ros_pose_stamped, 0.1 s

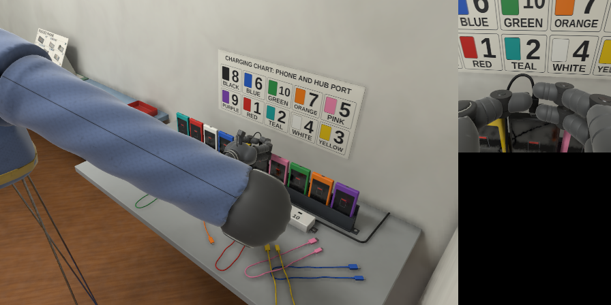R 838 -277 1037, 97 18 -15, 18 -98 -4, 2, tips 0 -15 159, 15 7 161, -15 13 161. Base. Camera 39 -950 1661, 58 61 -54, 73 -69 1
pose: {position: {x: 0.8385, y: -0.2766, z: 1.0366}, orientation: {x: -0.755, y: -0.053, z: -0.649, w: 0.076}}
gripper: {position: 0.0020}
thumb: {thumb_x: 0.0000, thumb_y: -0.0147, thumb_z: 0.1588}
index: {index_x: 0.0152, index_y: 0.0069, index_z: 0.1611}
middle: {middle_x: -0.0152, middle_y: 0.0127, middle_z: 0.1610}
base: {forward: 0.0000, left: 0.0000, turn_left: 0.000}

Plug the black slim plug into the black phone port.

pose: {position: {x: 0.8389, y: -0.2766, z: 1.0390}, orientation: {x: -0.755, y: -0.053, z: -0.649, w: 0.075}}
gripper: {position: 0.0000}
thumb: {thumb_x: 0.0000, thumb_y: -0.0040, thumb_z: 0.1526}
index: {index_x: 0.0152, index_y: -0.0026, index_z: 0.1551}
middle: {middle_x: -0.0152, middle_y: 0.0025, middle_z: 0.1557}
base: {forward: 0.0000, left: -0.0001, turn_left: 0.000}
